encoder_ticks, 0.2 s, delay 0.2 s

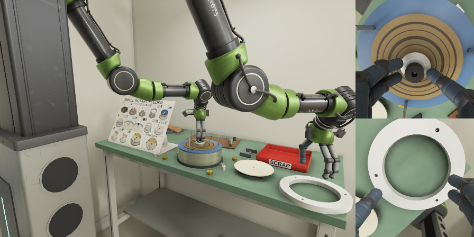R joints 38 19 69 40 -84 94, 529 -480 103, 0 0 -100, -71 -71 0, 93, tips 0 -56 145, 12 54 147, -12 55 146. L joints -30 23 65 -35 -75 -108, 580 -4 113, -5 -2 -100, 80 60 -6, 33, tips 0 26 146, 12 -24 147, -12 -25 147. Torso joints 826. Base. Camera -277 -501 409, 79 58 -20, 59 -81 -1
2478,2269,2829,2503,1096,3117,93,0,-56,145,12,54,147,-12,55,146,1708,2310,2792,1652,1189,814,33,0,26,146,12,-24,147,-12,-25,147,826,0,0,2048

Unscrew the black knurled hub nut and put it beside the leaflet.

2478,2270,2826,2503,1097,3117,93,0,-55,146,12,54,147,-12,55,147,1747,2245,2888,1876,1406,291,33,0,26,146,12,-25,146,-12,-25,147,826,0,0,2048
